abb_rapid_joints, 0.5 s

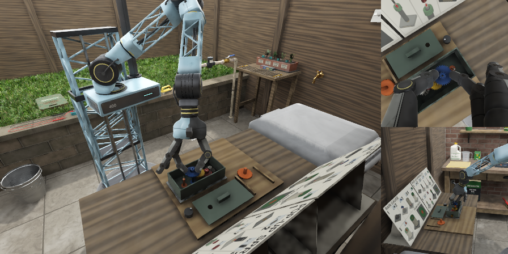R joints -55 54 -67 120 69 32 85, 693 -23 963, 29 -27 -92, -73 -68 -3, 24, tips 0 -26 176, 30 106 172, 0 21 178, -30 94 177. Torso joints 546. Camera 1068 -360 1434, -63 57 -52, 69 73 -3
MoveAbsJ [-55.5,53.9,-66.5,119.9,68.8,31.7,85.4], vmax, fine, tool0;
g_MoveTo 23.8;
Set_thumb [0.0,-25.8,176.0];
Set_index [30.3,105.5,171.9];
Set_middle [0.0,21.4,178.4];
Set_ring [-30.3,93.8,176.9];
Set_torso [545.5];

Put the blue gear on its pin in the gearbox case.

MoveAbsJ [-54.7,54.4,-64.7,120.1,70.4,30.4,84.6], vmax, fine, tool0;
g_MoveTo 9.1;
Set_thumb [0.0,-17.9,174.0];
Set_index [30.3,108.2,170.4];
Set_middle [0.0,10.2,174.3];
Set_ring [-30.3,94.1,176.7];
